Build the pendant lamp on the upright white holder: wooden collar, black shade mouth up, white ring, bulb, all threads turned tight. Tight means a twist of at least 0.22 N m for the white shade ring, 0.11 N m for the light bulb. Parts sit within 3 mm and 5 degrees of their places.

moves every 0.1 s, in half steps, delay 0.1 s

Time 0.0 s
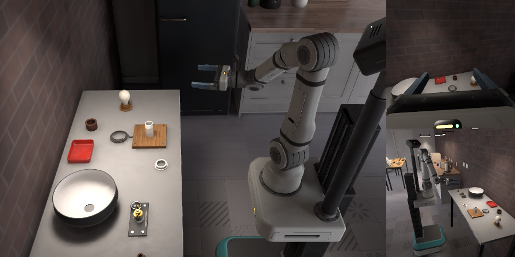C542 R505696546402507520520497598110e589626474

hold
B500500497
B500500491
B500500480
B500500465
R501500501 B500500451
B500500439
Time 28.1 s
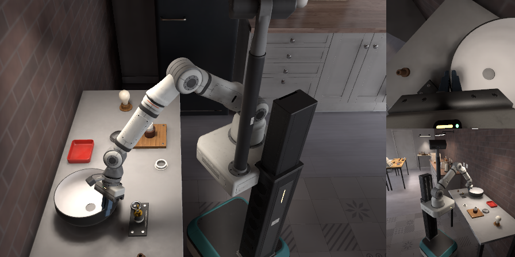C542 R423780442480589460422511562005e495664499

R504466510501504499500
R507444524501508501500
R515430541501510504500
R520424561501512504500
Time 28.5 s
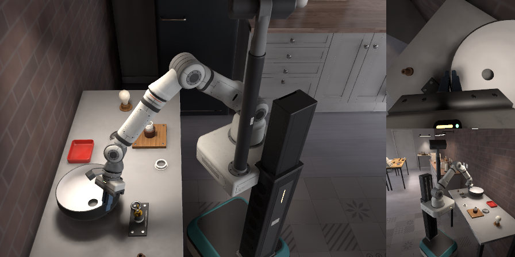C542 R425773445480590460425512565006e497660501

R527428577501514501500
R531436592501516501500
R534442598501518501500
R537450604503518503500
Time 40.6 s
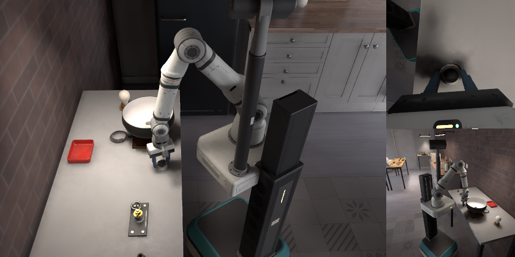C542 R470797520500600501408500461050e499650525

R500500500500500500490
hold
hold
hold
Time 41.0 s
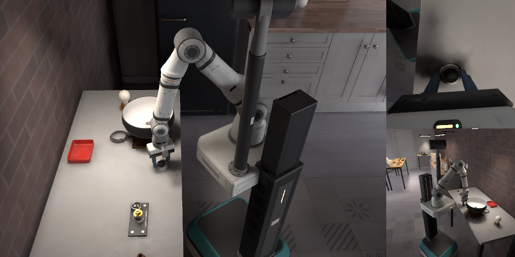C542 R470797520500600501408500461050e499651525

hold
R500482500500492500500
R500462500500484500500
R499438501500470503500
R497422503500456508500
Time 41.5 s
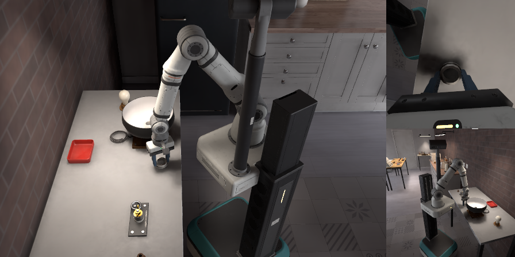C542 R470794520500600501410500456050e501648526

R494406503501442516500
R493396504503434520500
R490392507505432526500
R486394511508432531500
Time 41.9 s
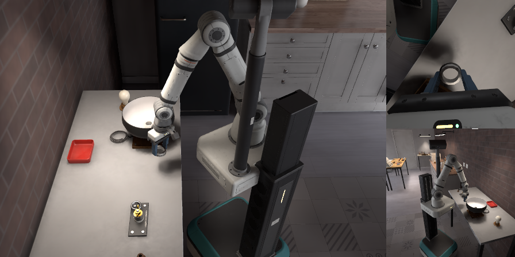C542 R468773521488599499437492423050e519637529

R483396517512432533500
R481394521517432531500
R480394528519432526500
R480398536525432520500
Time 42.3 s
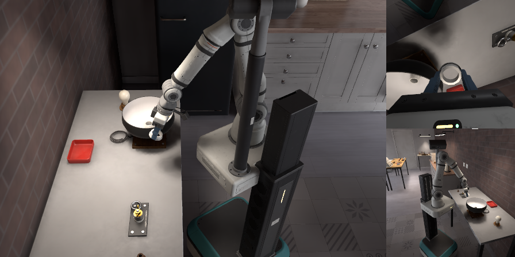C542 R465752524468595497482491402050e543628534

R475408549531432512500
R472420560534434506500
R469442575535436502500
R468466584535436499500
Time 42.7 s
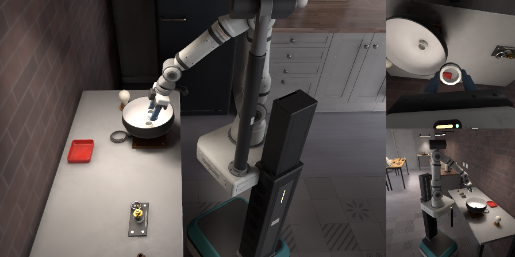C542 R460734535462593499529510405050e557626537

R469502586534436492500
R473530584533436485500
R479556576526436478500
R485572568520434472500
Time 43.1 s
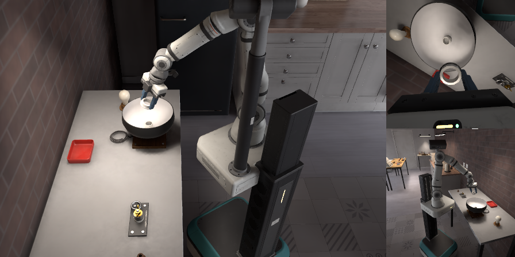C542 R454736552468595503568525431050e551627539

R491586556516434468500
R495592544512432466500
R498594533506434469500
R500592525502436476500
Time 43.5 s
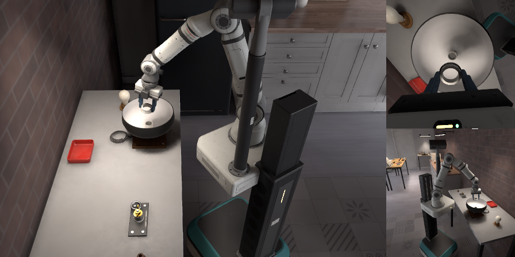C542 R453753562490599502595511472050e530632545

R501584518502444484500
R503572511502452490500
R501552504501464496500
R500536503501474499500
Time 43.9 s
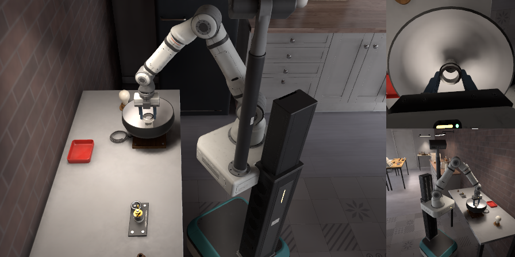C542 R453769566500600500600500509050e514640550

R500518500
R500506500500496500500
hold
hold
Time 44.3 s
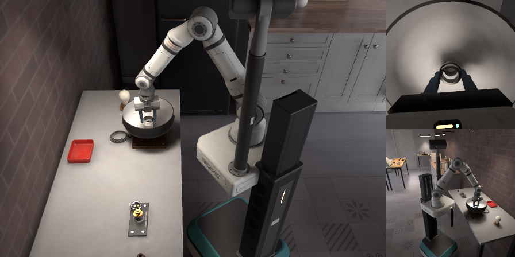C542 R453772566501600501598499517050e510642551

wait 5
R500500500
R500504500
R501508501
R501510501
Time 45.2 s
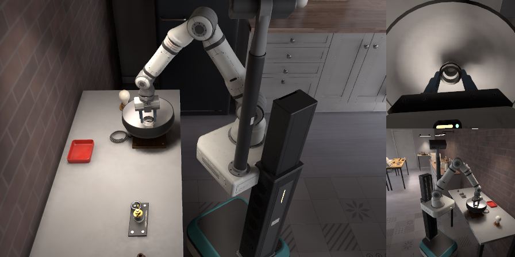C542 R453773566501600501599499517050e510643551

R501510501
R500510500
R500510500
R500510500
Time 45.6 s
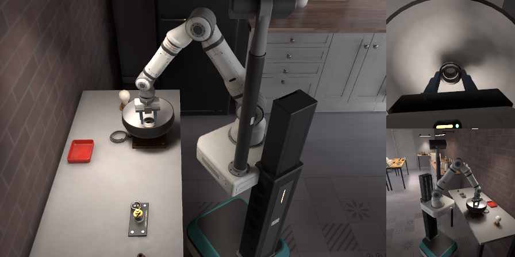C542 R453775566501600501599499517050e508643551

R500510500
R500510500
R500512500
R500512500
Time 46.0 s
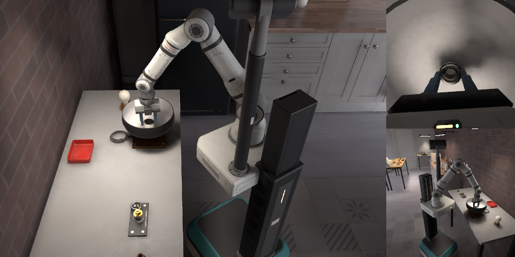C542 R453777566501600501599499517050e507644552

R500510500
R500510500
R501510501
R501510501
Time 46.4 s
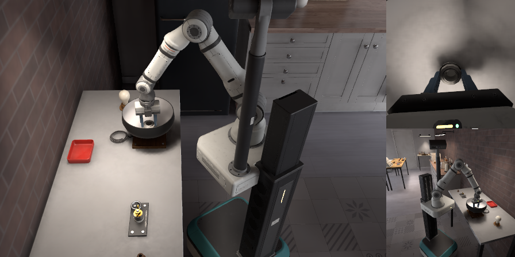C542 R453779566501600501599499517050e505646552

R500510500
R500500500
hold
hold
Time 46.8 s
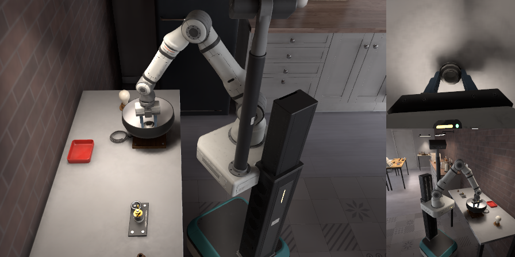C542 R453780566501600500598499517050e505646552

hold
hold
hold
R501500501501520501500
R501500501501544501500
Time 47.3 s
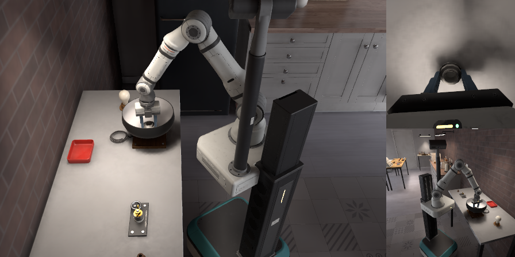C542 R453780566501600500599499517050e505646552

R501500501500576500500
R501500501499602501500
R501500501500616503500
R501500501500618503500
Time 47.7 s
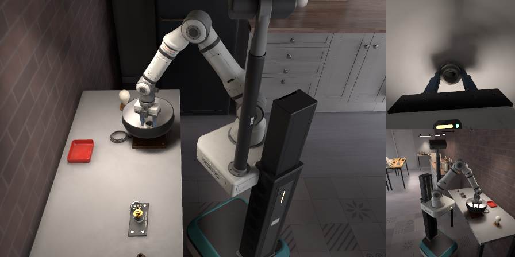C542 R453780566501600500592499461050e505646552

R503500500499620501500
R503502500500620503500
R503502500501620501500
R503500500500620500500
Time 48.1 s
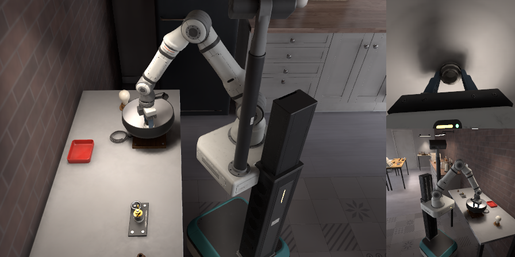C542 R453780566501600500534500406050e505646552

R503500500499620501500
R503500500499620501500
R503500500500620500500
R503500500500620500500
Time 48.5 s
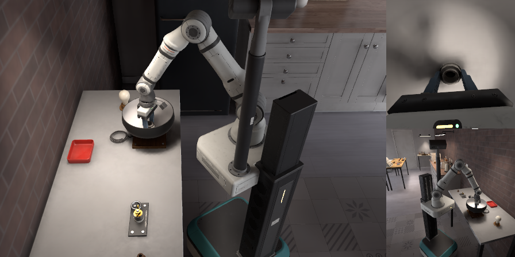C542 R453780566501600501453501411050e505646552

R503500500499620501500
R503500500499620501500
R503500500499618501500
R503500500500618503500
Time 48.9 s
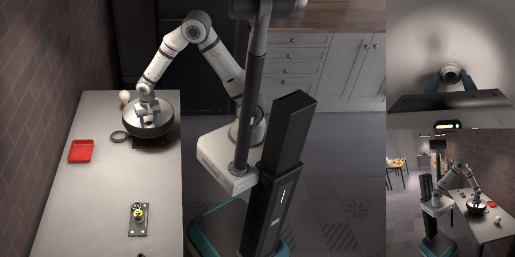C542 R453780566501600501403501474050e505646552

R501500499500620503500
R501500499500620503500
R501500499500620503500
R501500499500618503500
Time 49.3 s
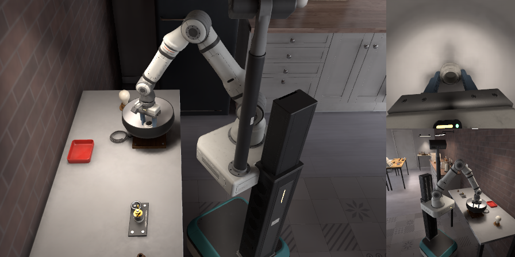C542 R453780566501600501411501545050e505646552

R501500499500618503500
R501500499500614503500
R501500499500594503500
R500500500501562501511
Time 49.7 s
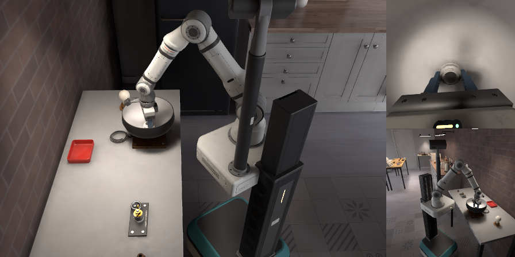C542 R453781566501600500480500598050e505646552

R500500500500514500500
R500500500500470500500
R500500500501428501500
R500500500501398501500
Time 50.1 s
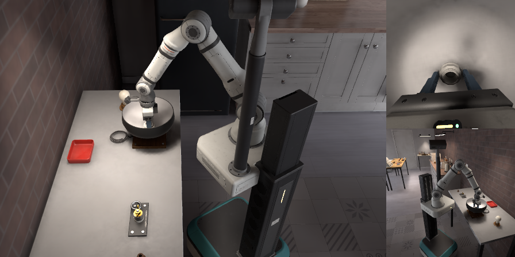C542 R453781566501600500482500598061e505646552

R500500500500384500500
R500500500500382500500
R500500500500380500500
R501498501500380500500
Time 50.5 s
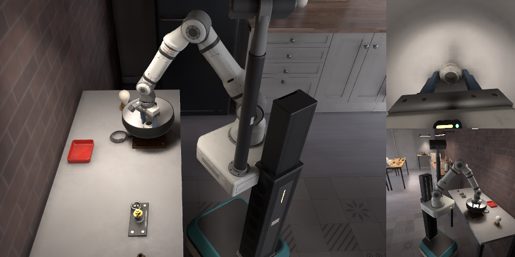C542 R453781566501600500417500556061e505646552

R501498501501380499500
R500500500501382499500
R499500499500382500500
R500500500500380500500
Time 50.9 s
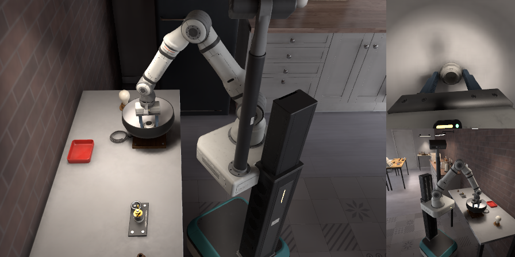C542 R453781566501600501403501477061e505646552

R500500500500380500500
R501500499500380500500
R500500500500382500500
R500500500500382500500
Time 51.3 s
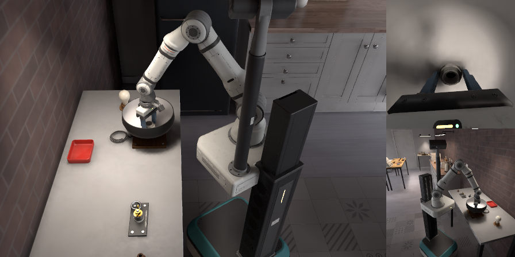C542 R453781566501600500443501418061e505646552

R500500500501380499500
R500500500503380500500
R500498500501380501500
R500498500500382500500
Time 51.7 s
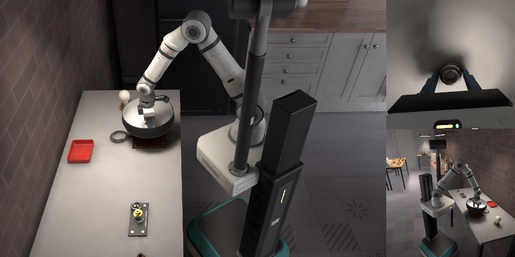C542 R453781566500600501532501405061e505646552

R500500500501382499500
R500500500501380499500
R500500500500380500500
R501500501500380500500
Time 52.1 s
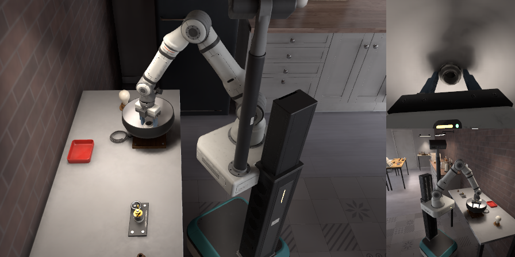C542 R453781566501600501592500460061e505646552

R500500500500382500500
R501500499501382499500
R500500500500380500500
R500500500500384500460
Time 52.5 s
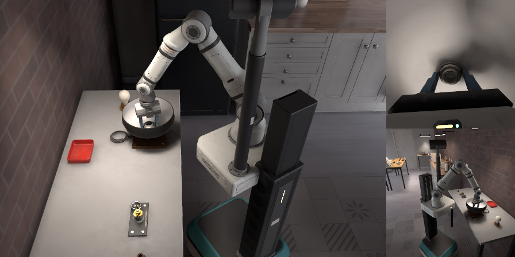C542 R453781566501600501591499540061e505646552

R500500500500408500460
R500498500501434501460
R503498500500466500460
R501500501500488500490
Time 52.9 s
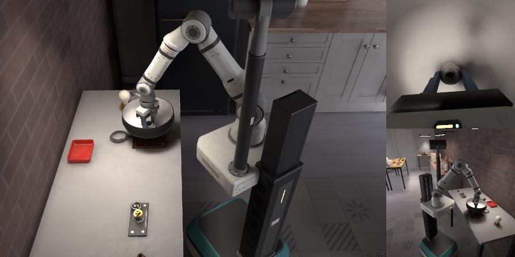C542 R453781566500600501553499585051e505646552

R501500501500498500490
R501500501500500500490
hold
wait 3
R501500501500522500500
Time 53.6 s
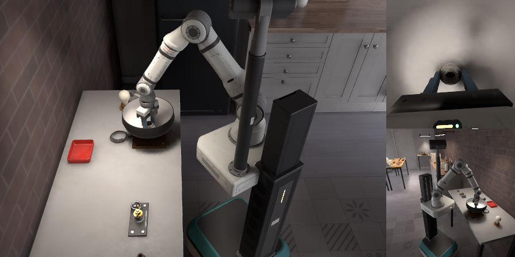C542 R453781566501600500551499586051e505646552

R501500501500546500500
R501500501500578500500
R501500501500604500500
R501500501500618500500
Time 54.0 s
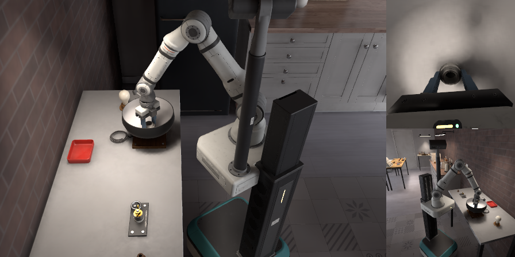C542 R453781566501600501573499569051e505646552

R501500501499622501500
R501500501499622501500
R503500500499622501500
R503500500499622501500
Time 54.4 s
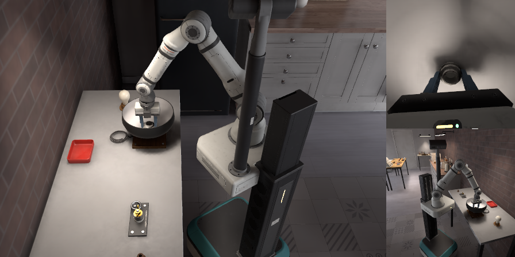C542 R453781566501600501600499494051e505646552

R503500500500622500500
R503500500500624500500
R503500500500622500500
R503500500500622500500
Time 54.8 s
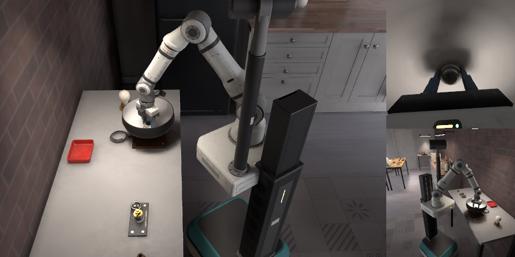C542 R453781566501600500571500429051e504646552

R503500500500622500500
R503500500500624500500
R503500500500622500500
R503500500500622500500
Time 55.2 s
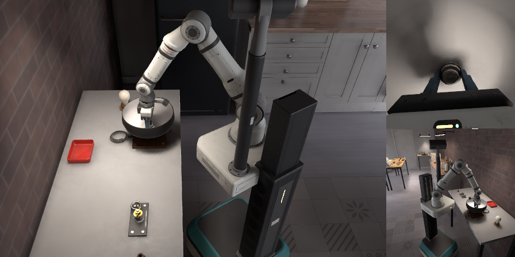C542 R453781566501600500485501401051e504646552

R503500500500622500500
R503500500500622500500
R503500500499622501500
R503500500499622501500
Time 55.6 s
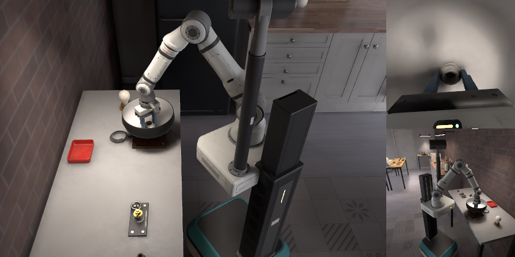C542 R453781566501600501423501436051e504647552

R503500500500622500500
R503500500501622501500
R503500500500624503500
R503498500500624503500
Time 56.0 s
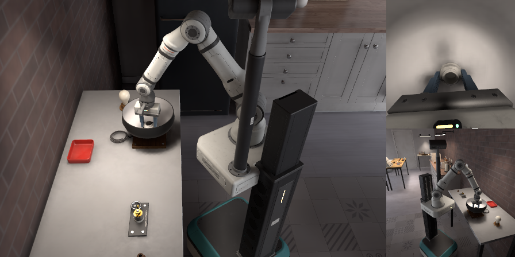C542 R453781566501600501403501524051e504647552

R503498500500622503500
R503498500500622500500
R503498500500618500500
R503498500500596500500
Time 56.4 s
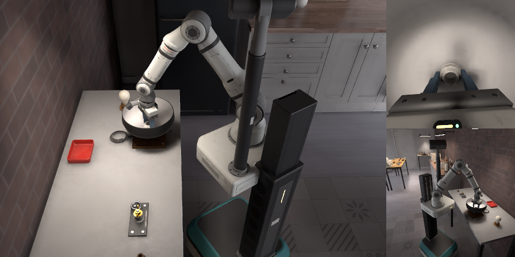C542 R453781566501600500453500588051e504647552

R503498500500564500510
R503498500500518500509
R503498500500474500500
R500500500501428501500
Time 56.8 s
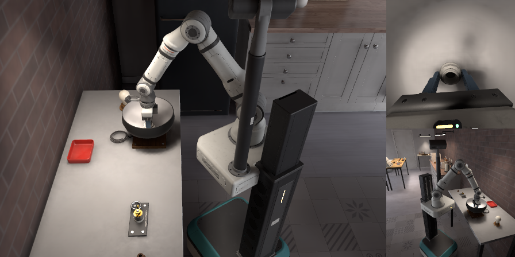C542 R453781566501600500496500600059e504646552

R499500501500398500500
R500500500501384499500
R500500500501382499500
R499500499500380500500
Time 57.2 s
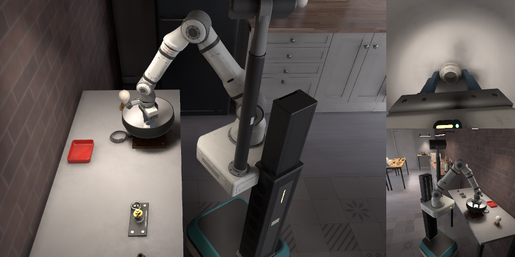C542 R453781567501600501439500579060e505646552

R500500500500380500500
R500500500500382500500
R500500500500382500500
R500498500501380499500
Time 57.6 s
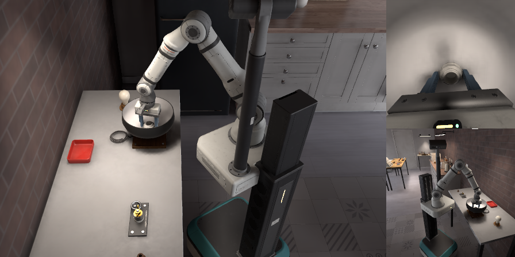C542 R453781566500600501400500508060e504646552

R500500500501380499500
R500500500500380500500
R500500500500382500500
R501498501500382500500
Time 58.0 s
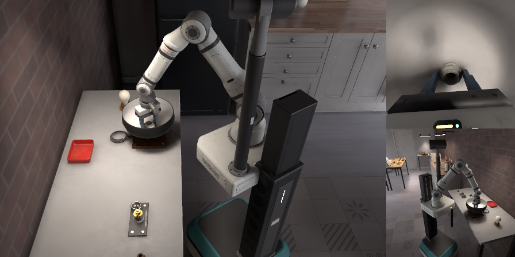C542 R453781566501600501427501432060e504647552

R501498499501380499500
R501500499501380499500
R500500500500380500500
R500500500500382500500
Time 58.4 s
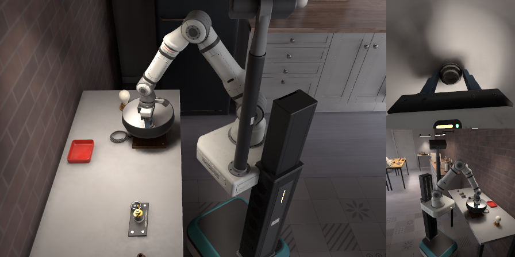C542 R453781566501600501491501400060e505646552

R500500500500382500500
R500500500501380499500
R500500500501380499500
R500500500500380500500
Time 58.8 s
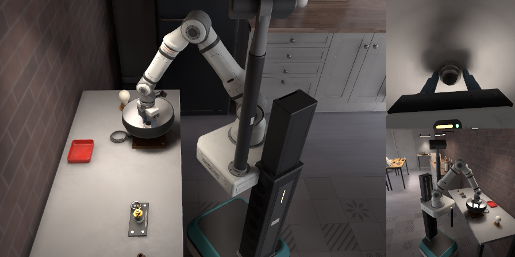C542 R453781566501600500567500426060e504646552

R500500500500382500500
R500500500500382500500
R500498500501380501500
R500498500500380500500
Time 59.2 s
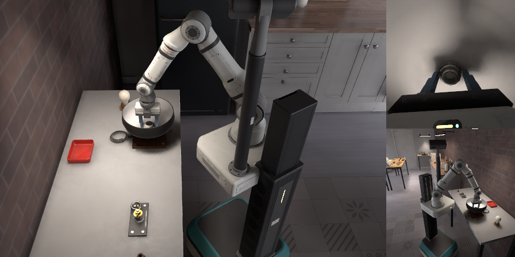C542 R453781566501600500600499510060e504647552

R500498500500386500460
R500500500500408500460
R500500500500434500460
R500500500500464500460
